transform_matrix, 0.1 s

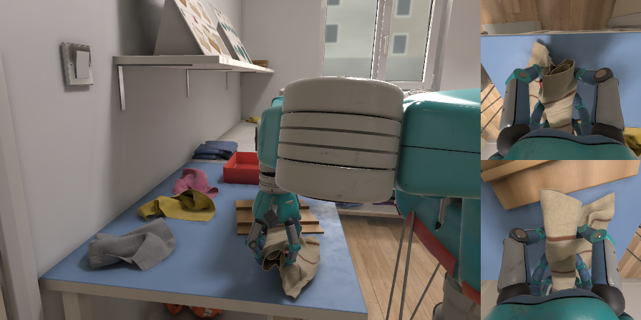R 409 -32 56, 1 0 -100, -67 74 0, 52, tips 0 -31 123, 30 0 123, 0 34 123, -31 0 123. L 414 90 54, 0 0 -100, 74 67 0, 53, tips 0 30 122, 30 0 122, 0 -37 123, -34 0 123. Base. Camera 405 646 371, 12 -96 -24, -99 -13 0
right matrix: -0.744 -0.668 0.010 0.409 -0.668 0.744 0.004 -0.032 -0.010 -0.004 -1.000 0.056; gripper: 0.052; thumb: 0.000 -0.031 0.123; index: 0.030 0.000 0.123; middle: 0.000 0.034 0.123; ring: -0.031 0.000 0.123
left matrix: -0.668 0.744 -0.004 0.414 0.744 0.668 0.005 0.090 0.006 0.000 -1.000 0.054; gripper: 0.053; thumb: 0.000 0.030 0.122; index: 0.030 0.000 0.122; middle: 0.000 -0.037 0.123; ring: -0.034 0.000 0.123
base: 0.000 0.000 0.000

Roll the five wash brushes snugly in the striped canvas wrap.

right matrix: -0.744 -0.668 0.009 0.412 -0.668 0.744 0.002 -0.032 -0.008 -0.004 -1.000 0.078; gripper: 0.038; thumb: 0.000 -0.021 0.120; index: 0.015 0.000 0.118; middle: 0.000 0.018 0.118; ring: -0.017 0.000 0.119
left matrix: -0.674 0.739 -0.010 0.419 0.739 0.674 0.001 0.089 0.008 -0.007 -1.000 0.077; gripper: 0.038; thumb: 0.000 0.022 0.119; index: 0.018 0.000 0.118; middle: 0.000 -0.017 0.118; ring: -0.018 0.000 0.119
